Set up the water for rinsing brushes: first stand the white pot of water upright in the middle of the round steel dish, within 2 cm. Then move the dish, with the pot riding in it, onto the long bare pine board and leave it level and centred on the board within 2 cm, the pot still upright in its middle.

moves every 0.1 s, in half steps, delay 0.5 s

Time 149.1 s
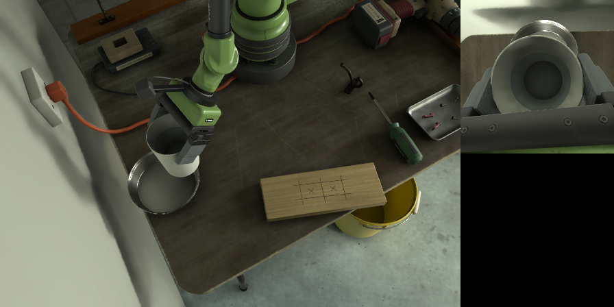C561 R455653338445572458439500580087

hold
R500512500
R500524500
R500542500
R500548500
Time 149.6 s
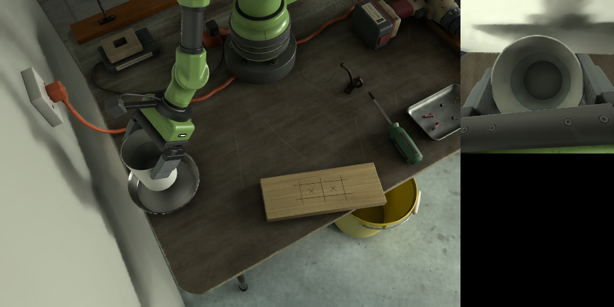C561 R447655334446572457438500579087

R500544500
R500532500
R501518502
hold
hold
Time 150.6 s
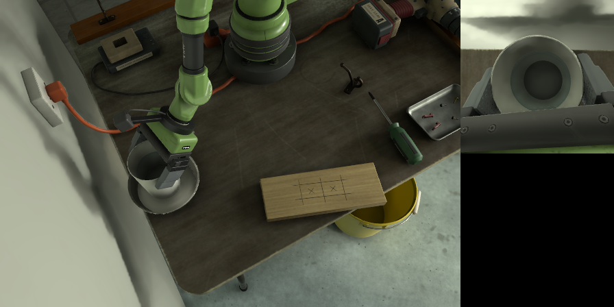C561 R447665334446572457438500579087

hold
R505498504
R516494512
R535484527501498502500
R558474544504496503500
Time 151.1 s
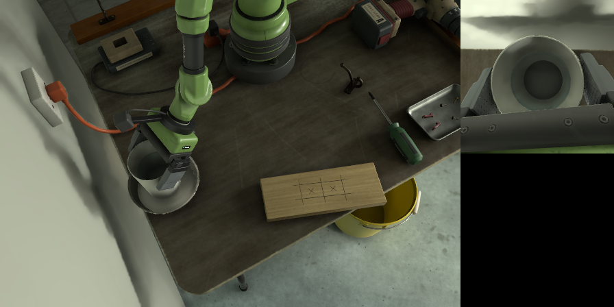C561 R447665334446572457438500579094

R576470548508488507500
R583474540514478513500
R578486522516472517500
R563498503516472517500
R548510483516474514460
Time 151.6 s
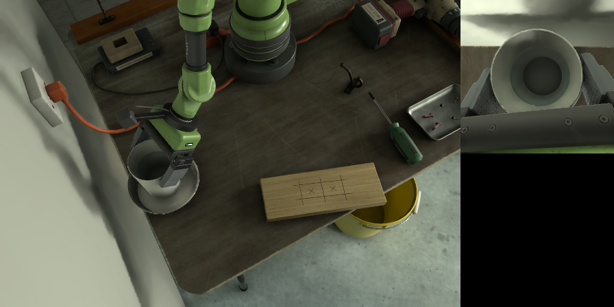C561 R451664337445572457438500578094

R536522469516472514460
R527532456517470516460
R519542447518468517460
R509546445518470517471
R503544451514476513500
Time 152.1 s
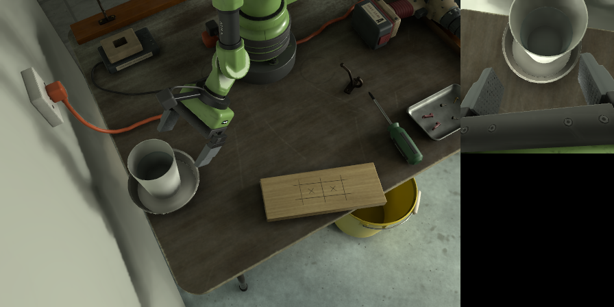C561 R466660343445571455427487567094

R499532464509484509500
R498518479
hold
hold
hold
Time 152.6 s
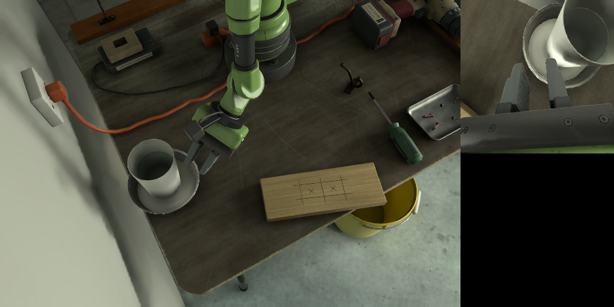C561 R470667333447570453418470548023

R495508496
R490518490
R481532485
R475542484
R474546485
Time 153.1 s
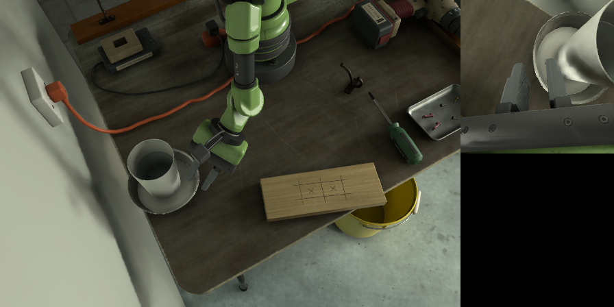C561 R470671329447570452416466543023

R476544488
R479538491
R486530494
R491518496
hold
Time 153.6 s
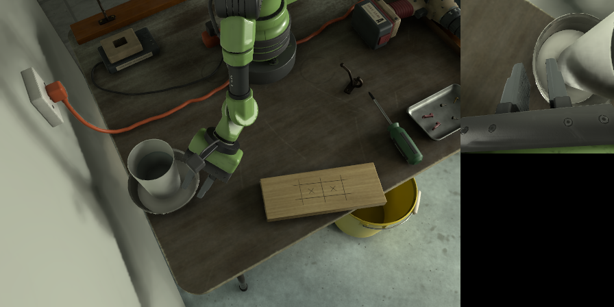C561 R467676327447570452416466543023

hold
hold
R500500500500498500476
hold
hold
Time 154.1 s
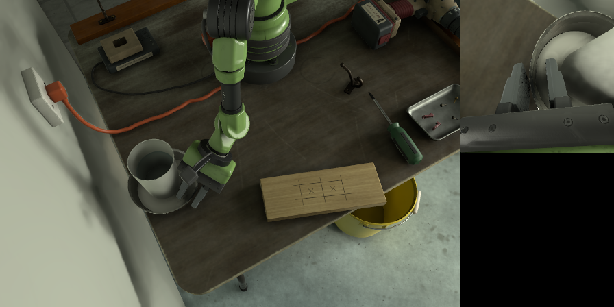C561 R463683325447570452416466543023

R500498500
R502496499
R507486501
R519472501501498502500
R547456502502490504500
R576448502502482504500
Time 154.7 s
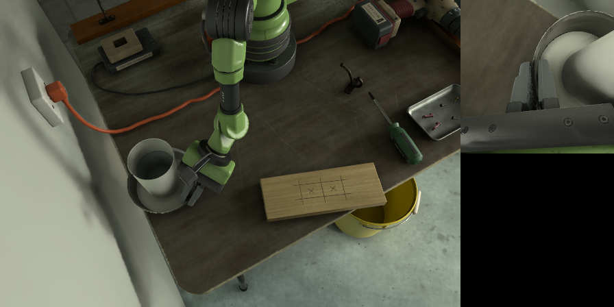C561 R463683325448571452416467542007

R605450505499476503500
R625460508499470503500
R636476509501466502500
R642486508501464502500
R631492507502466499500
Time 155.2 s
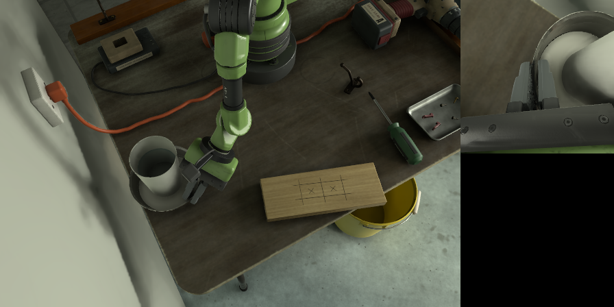C561 R466680325449571451415467541007

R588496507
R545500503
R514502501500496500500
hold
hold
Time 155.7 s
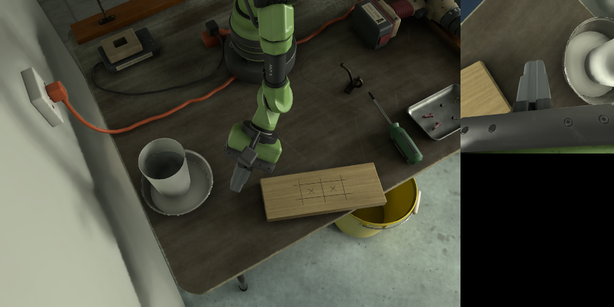C561 R491672327459570441409466522000

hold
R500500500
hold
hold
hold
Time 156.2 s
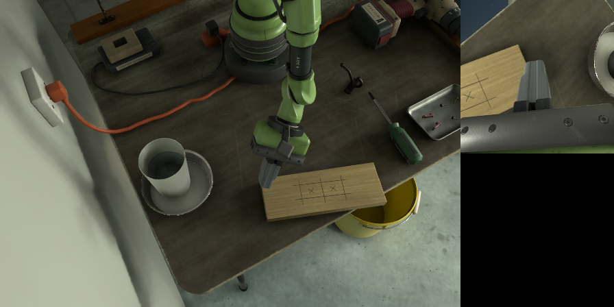C561 R502671327465570438407466513000

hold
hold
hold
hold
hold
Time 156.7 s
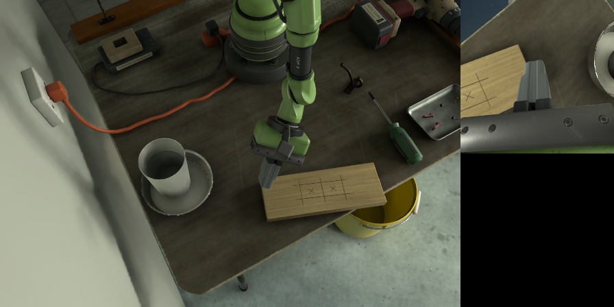C561 R502671327465570438407466513000

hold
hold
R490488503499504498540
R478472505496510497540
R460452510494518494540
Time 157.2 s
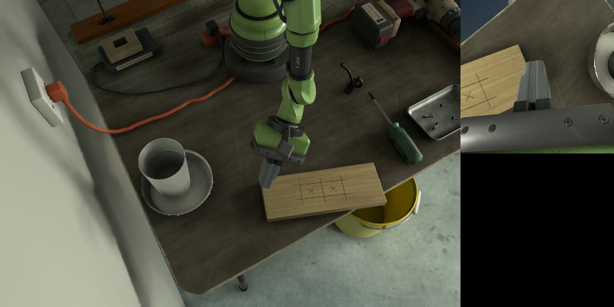C561 R502671327465570438407466513000

R446438513490528490540
R436434516489534488540
R434436517488538486529
R434442517488540486500
R432448518488540486500
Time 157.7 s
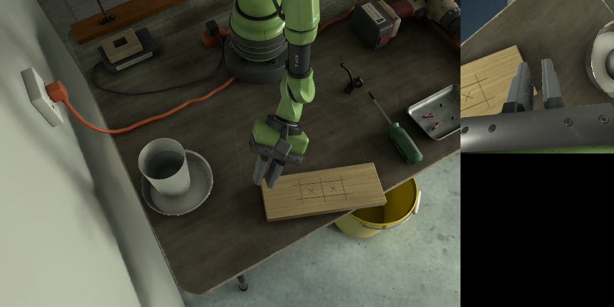C561 R501670328465570438407467515025

R431456519486540487500
R427462521486540487500
R423470521486540487500
R417476522488540486500
R410488523488538486500
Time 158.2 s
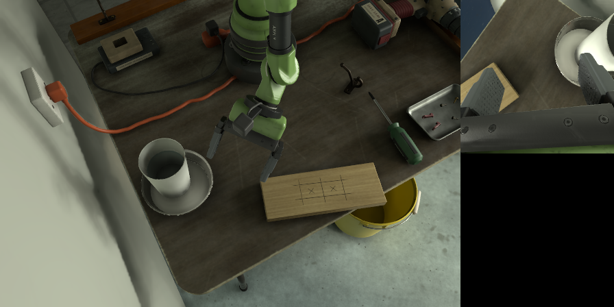C561 R489657331457569442411477538093

R409500524488536486500
R419510523490530490500
R439514517492522493500
R463510511496512497500
hold
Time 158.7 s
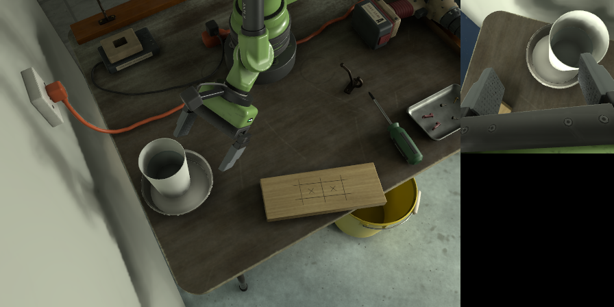C561 R473649335448569449424490564093

hold
hold
hold
R498512496
R494524492
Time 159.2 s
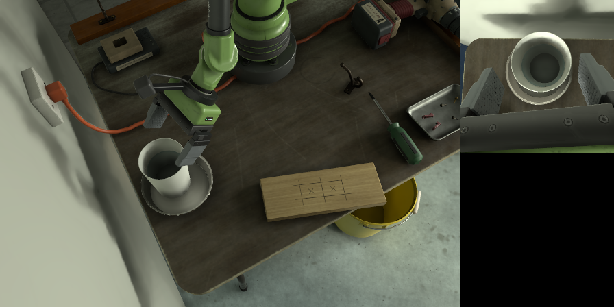C561 R457650339444570455438500578093

R487540489
R484550486
R481554485
R481552485
R484544488
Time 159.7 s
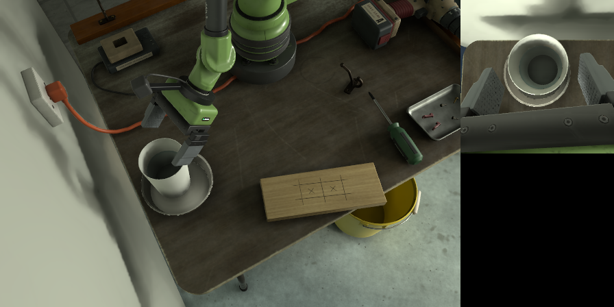C561 R457651339444570455438500578093

R488534490
R493520495
hold
hold
hold
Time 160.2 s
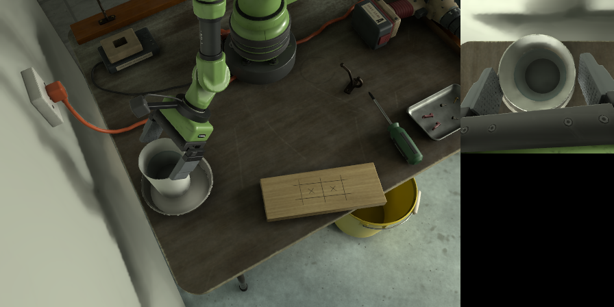C561 R454661336444570456438500578093

R500500500500500500497
hold
hold
R500500500500500500497
hold
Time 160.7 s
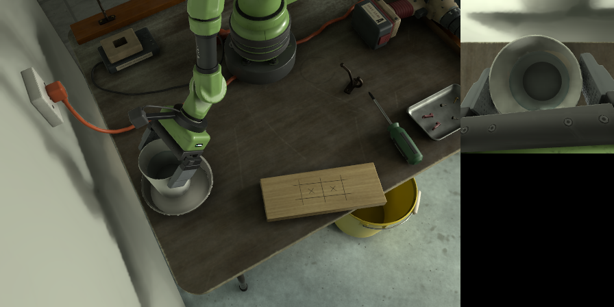C561 R452665335444570455438500578093

R500500500500500500497
hold
hold
hold
R502496499
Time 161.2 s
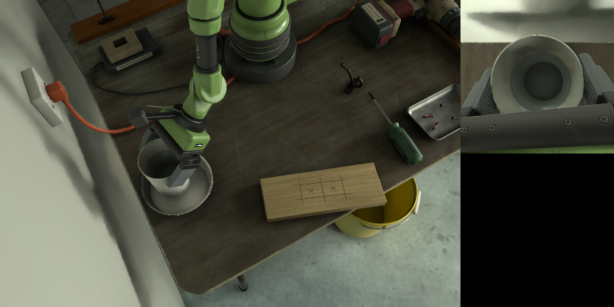C561 R452665335444570455438500578089

R504490498
R506488494
R509488491
R510496488
R510502490
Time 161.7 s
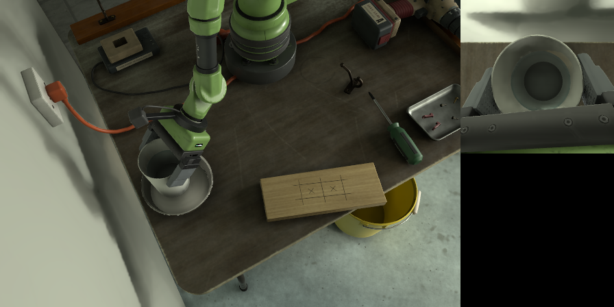C561 R452665335444570455438500578088

R508508494
R504508495
R502506499
hold
hold
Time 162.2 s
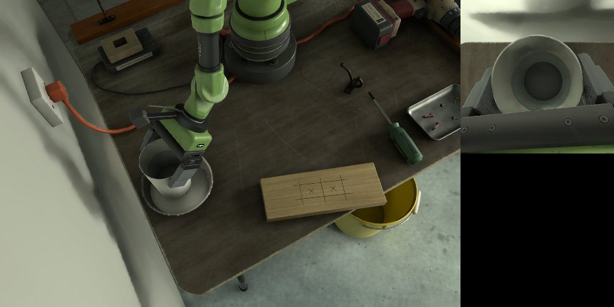C561 R453663334444570456438500578088

hold
R500502500500500500506
hold
hold
hold
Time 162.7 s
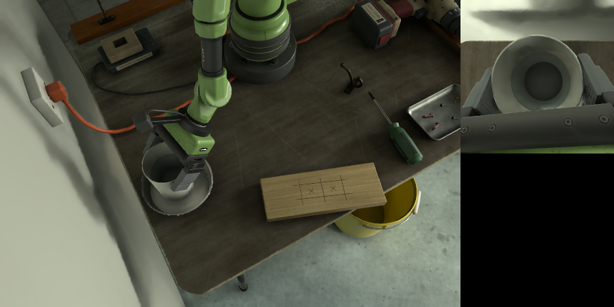C561 R454665333444569455438500578088

R505498504
R513492511
R530486522
R547478536501498502500
R560474540505492504500
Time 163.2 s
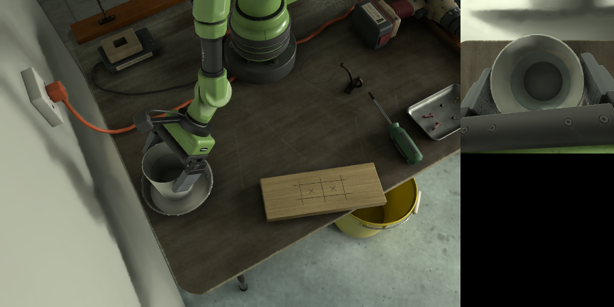C561 R454665333444569455438500578094

R567476537511482508500
R565486524516472512500
R559496509516468514500
R550504496516468514460
R543510486516472514460
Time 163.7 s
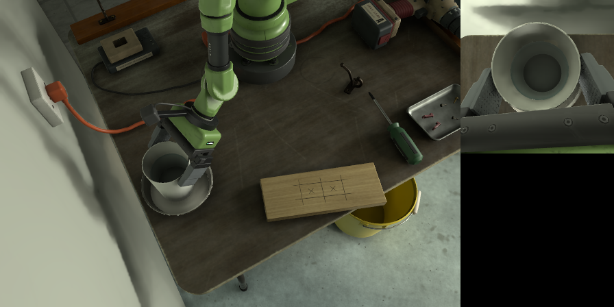C561 R458663336443569455438500578094

R534518479516472514460
R528526471516470514460
R522534465516468514470
R518538461516466514500
R511538462516470512500
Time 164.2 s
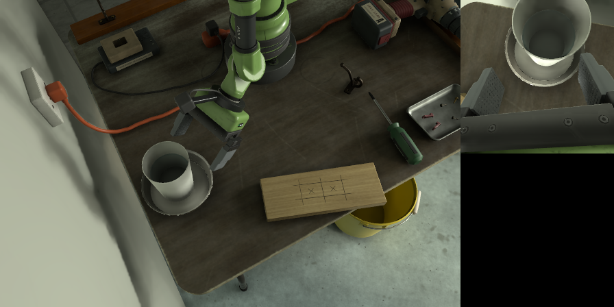C561 R472661340446569452424486564084

R505534468512478510500
R501526477508486507500
R500514487
hold
hold
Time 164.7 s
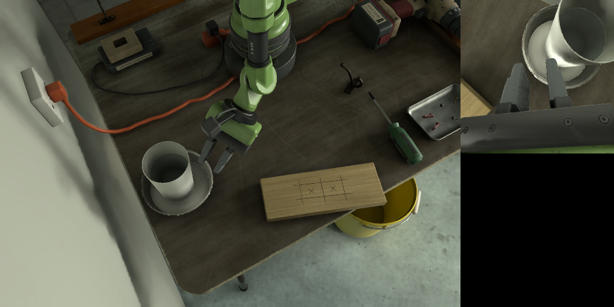C561 R477666335450570449416473546024

hold
R494508494
R488518490
R480532484
R476542481
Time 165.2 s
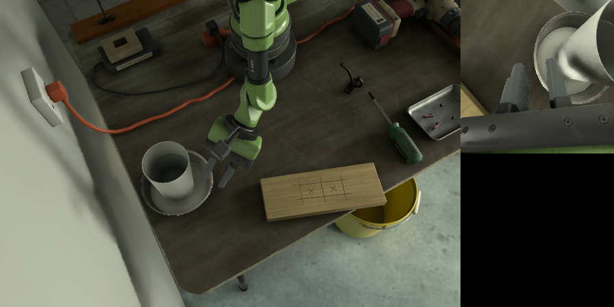C561 R478671330452570448413466535024

R475546484
R477546487
R482538492
R485530492
hold
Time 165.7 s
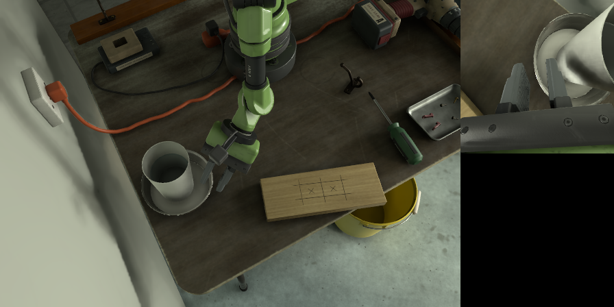C561 R476674328452570448413466535024

hold
hold
R500500500
hold
hold
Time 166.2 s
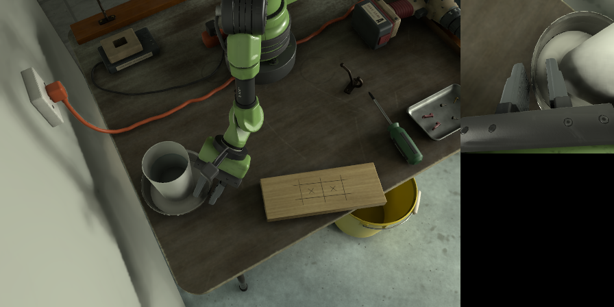C561 R472682326452570448413466535024

R500500500500498500476
hold
hold
hold
hold
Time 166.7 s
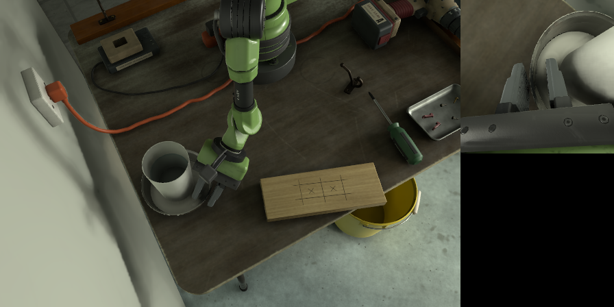C561 R471683325452570448413466535024

hold
hold
hold
R500500500500500500500
hold
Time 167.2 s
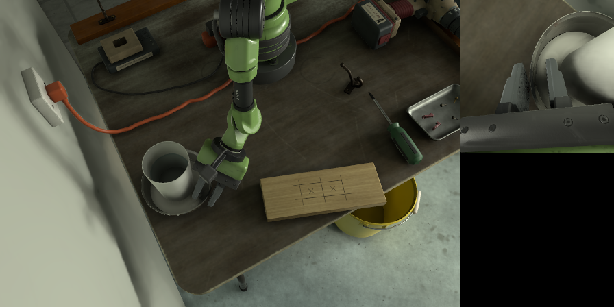C561 R471683325452570447412466534024

R503494501
R507482501
R526466502501496502500
R549452503499488503500
R578448506500480504500
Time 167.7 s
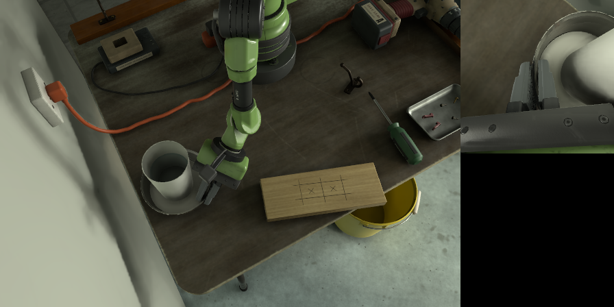C561 R471683326453571447412467534007

R602452509499472503500
R620462508501468502500
R630472510501464502500
R633482511501462502500
R633488511499460503500
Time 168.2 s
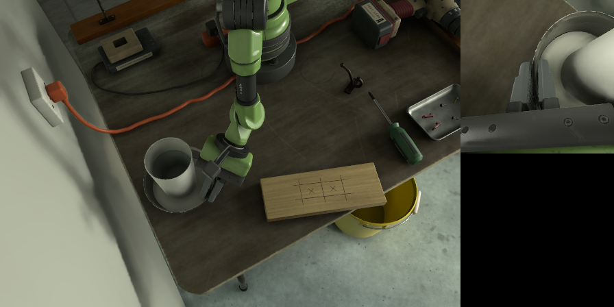C561 R475679326454571446411468533007

R634494510499460503500
R635498511499460503500
R635502511501460502500
R635506511501462502500
R629510513499464503500
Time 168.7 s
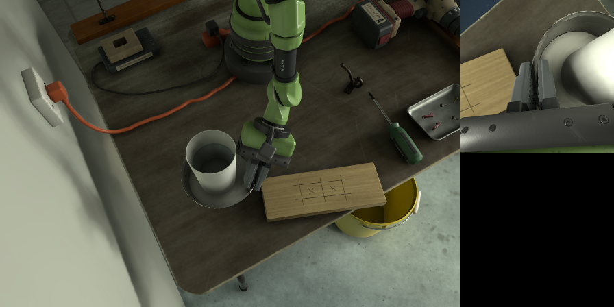C561 R501671328469571437406468510007

R622510512499470503500
R601510512499476503500
R577510509499482503500
R550506505
R526504502499494503500
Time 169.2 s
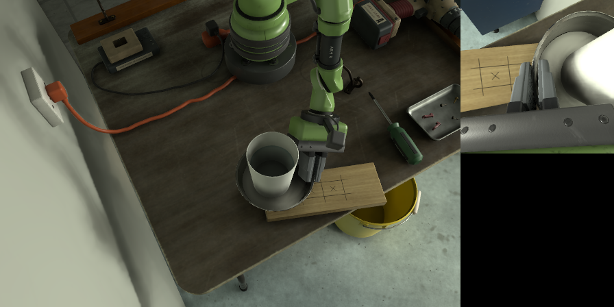C561 R529672330487571431407468484007

R510500502
hold
hold
R498496501497500504500
hold
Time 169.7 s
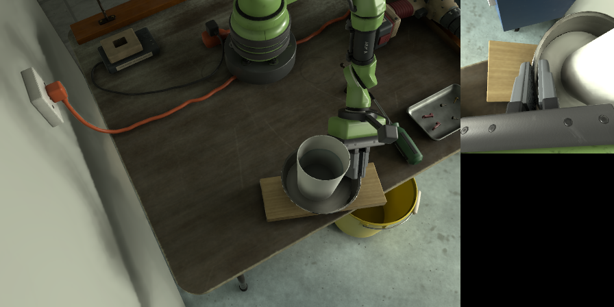C561 R547674332497571429410468471007

R498498501498500505500
R500498500
hold
hold
hold
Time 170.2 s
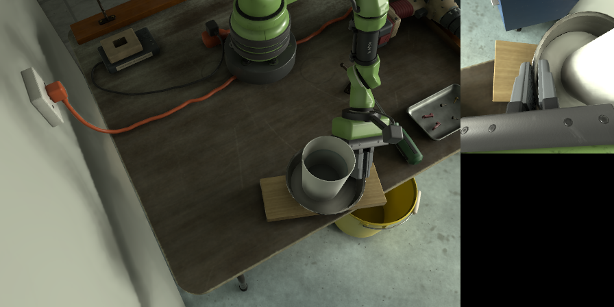C561 R547674332498571429410468470007

R498506501
R498516501
R498522501
R498520501
hold
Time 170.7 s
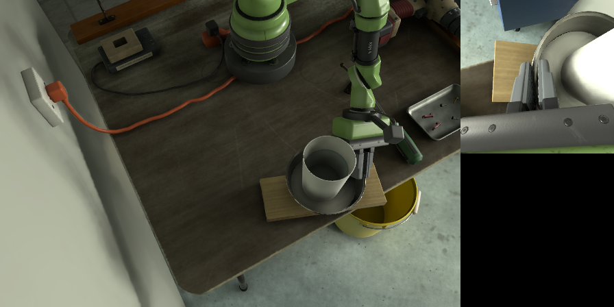C561 R547675332497571429411466470007

hold
hold
hold
R500500500500500500516
hold
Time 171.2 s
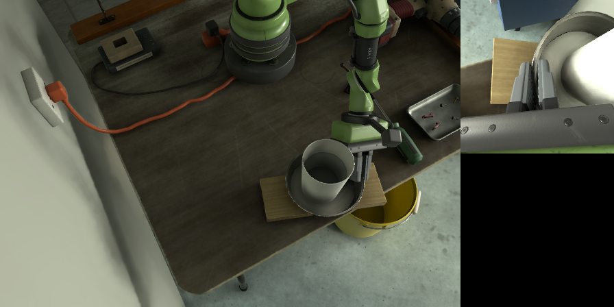C561 R547678332497570429411467470007

hold
hold
R502496504
R504486507
R507468517
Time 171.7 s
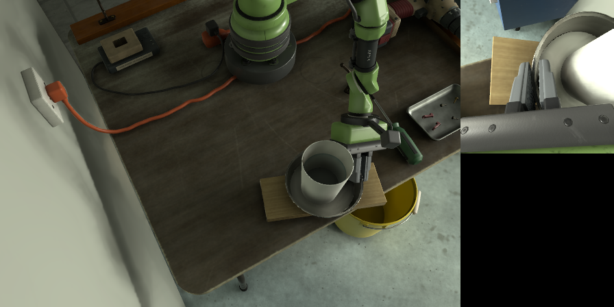C561 R547678332497570429410467470023

R509450529
R509434547
R505428565
R502428576
R500432580
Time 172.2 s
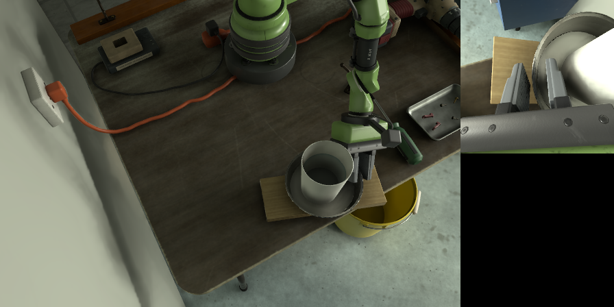C561 R548677332497570429410467471023

R498444572500500500540
R498458556500500500540
R498474535500500500540
R499486519500500500539
hold
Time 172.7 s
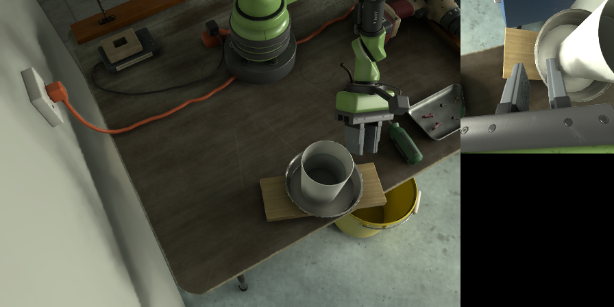C561 R549663344497570429411467470023

hold
hold
hold
hold
hold
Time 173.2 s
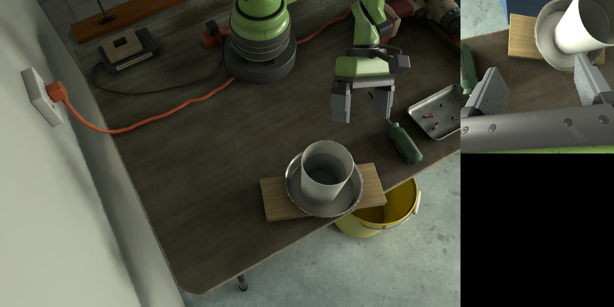C561 R548656353497570429411467470094

hold
hold
hold
hold
hold
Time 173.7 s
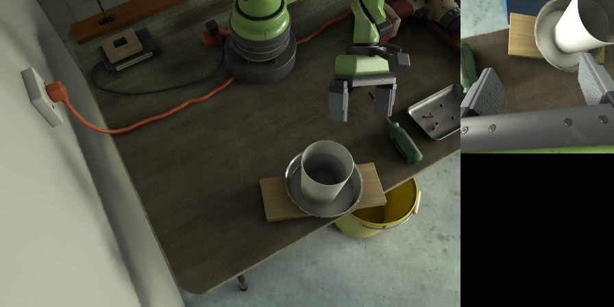C561 R548656353497570429411467470094

hold
hold
hold
hold
hold
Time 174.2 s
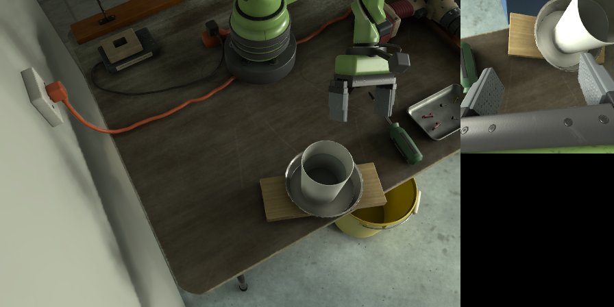C561 R548656353497570429411467470094

hold
hold
hold
hold
hold
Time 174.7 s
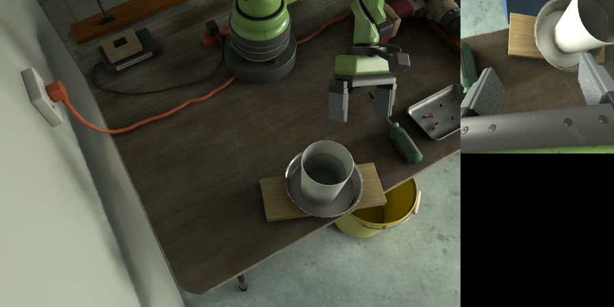C561 R548656353497570429411467470094

hold
hold
hold
hold
hold
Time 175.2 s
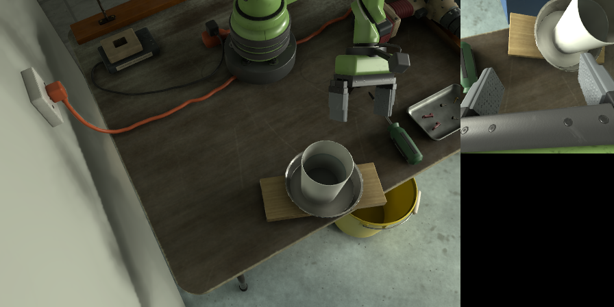C561 R548656353497570429411467470094

done
